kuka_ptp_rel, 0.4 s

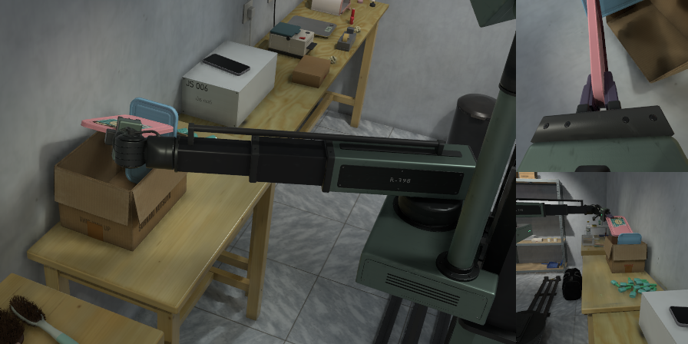R joints -23 142 142 -70 -77 8, 784 126 348, 57 -75 -33, -1 39 -92, 11. Torso joints 698. Camera 4 1343 1238, 27 -78 -57, -92 -38 8

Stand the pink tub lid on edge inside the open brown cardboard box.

PTP_REL {A1 3.20, A2 15.0, A3 15.0, A4 13.21, A5 3.32, A6 4.13}
GRIP(0.0)
